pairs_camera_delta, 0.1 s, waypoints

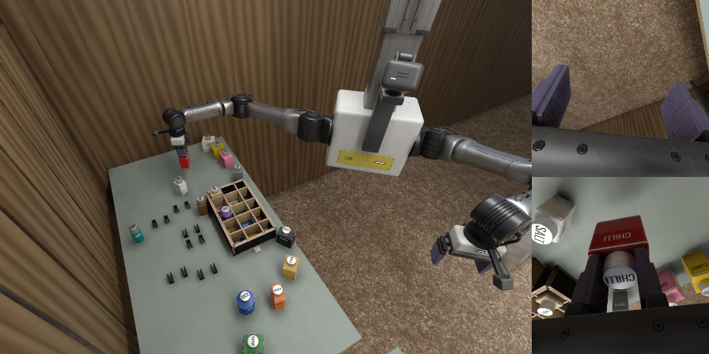R -381 -116 1264, -1 72 70, -10 -70 71, 30. L 477 207 687, 0 72 70, -97 -16 16, 94. Camera 961, 0 -72 -70

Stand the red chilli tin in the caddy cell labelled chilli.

R: position x=+50 y=+3 z=-55 rotation rx=+0.1 ry=-2.5 rz=-2.7 grip=-30 | L: position x=+1 y=+0 z=+0
